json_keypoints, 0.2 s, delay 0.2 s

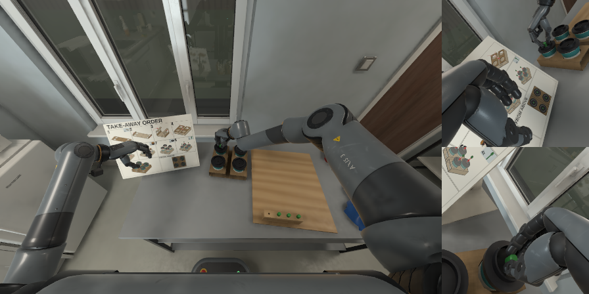R 690 0 105, 3 5 -100, 79 61 6, 5, tips 17 36 124, 25 59 125, 6 55 125, -14 43 57. L 508 342 204, 13 -21 -97, -77 60 -23, 44, tips 17 -17 124, 26 -77 124, 6 -77 124, -15 -77 121. Base. Head 0 49. Camera 129 0 724, 66 0 -75, 0 -100 0
{"right": {"points": [685.6, -5.8, 224.4, 679.7, -7.6, 103.9, 699.5, 7.9, 105.3], "thumb": [17.0, 35.7, 123.7], "index": [24.6, 59.5, 124.7], "middle": [5.6, 55.3, 124.6], "ring": [-13.6, 43.1, 56.7]}, "left": {"points": [492.2, 366.8, 320.2, 483.3, 360.6, 196.6, 532.2, 322.6, 211.3], "thumb": [16.7, -17.0, 123.6], "index": [26.3, -77.2, 124.3], "middle": [5.6, -77.1, 124.4], "ring": [-15.3, -77.2, 121.4]}, "base": [0.0, 0.0, 0.000], "head": [0.001, 0.849]}

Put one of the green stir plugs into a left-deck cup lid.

{"right": {"points": [685.3, -6.1, 226.2, 676.2, -10.4, 105.5, 702.4, 10.1, 107.3], "thumb": [17.6, 31.1, 123.9], "index": [25.3, 64.6, 124.8], "middle": [5.6, 61.7, 124.5], "ring": [-13.4, 42.8, 56.7]}, "left": {"points": [492.0, 366.7, 320.4, 483.1, 360.5, 196.7, 532.1, 322.4, 211.5], "thumb": [16.7, -17.2, 123.6], "index": [26.6, -76.6, 124.3], "middle": [5.6, -76.6, 124.4], "ring": [-15.5, -76.8, 121.3]}, "head": [-0.001, 0.850]}
